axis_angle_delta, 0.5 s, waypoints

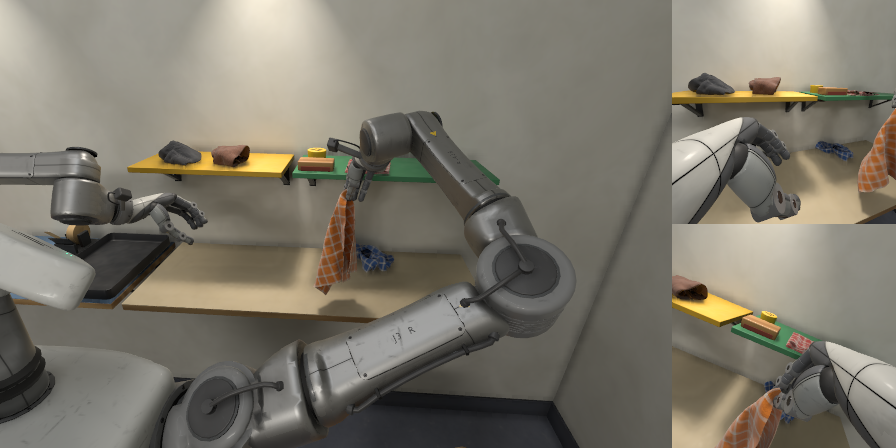R 586 -363 338, 23 24 -94, 97 -8 22, 0, tips 18 47 134, 27 59 136, 6 51 134, -11 52 132. L 523 5 260, 18 -64 -74, -97 1 -24, 50, tips 13 -18 134, 25 -83 136, 6 -84 135, -11 -84 132. Base. Camera -193 -364 622, 91 4 -42, 5 -100 2

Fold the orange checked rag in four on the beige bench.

right position: 0.4 8.1 3.8; rotation: 0.70 0.01 0.72 4.9; thumb: 0.1 1.5 -0.6; index: -0.4 -1.3 -0.5; middle: 0.0 -0.1 -0.1; ring: 0.0 0.1 0.0
left position: 0.0 0.0 0.0; thumb: 0.0 0.0 0.1; ring: 0.0 0.0 0.0
base: 0.0 0.0 0.0
